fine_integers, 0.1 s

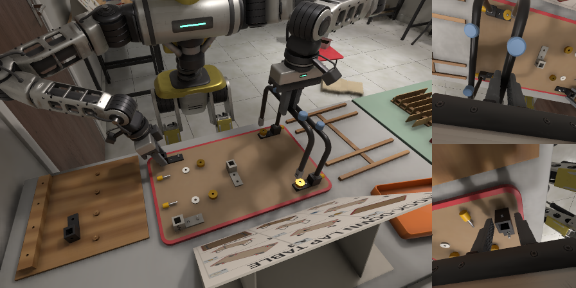R 304 -167 39, -1 29 -96, -100 -5 0, 38. L 396 176 217, 0 0 -100, 6 -100 0, 13. Base. Camera 813 -124 591, -67 17 -72, 27 96 -2
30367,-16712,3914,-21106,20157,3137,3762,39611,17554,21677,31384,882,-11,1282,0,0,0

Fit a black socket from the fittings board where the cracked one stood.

30336,-16750,3869,-21121,20155,3118,3787,39604,17536,21742,31388,886,-9,0,-1,1,0
